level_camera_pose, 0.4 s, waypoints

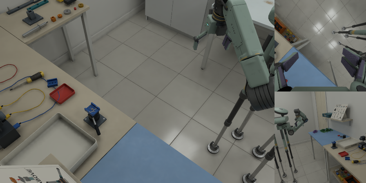R 296 658 793, -4 100 3, 99 4 12, 120. Base. Camera 1025, -1 76 65, 100 1 0
R574665448496600503599504512120 B500500500

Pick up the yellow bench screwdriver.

B505469504
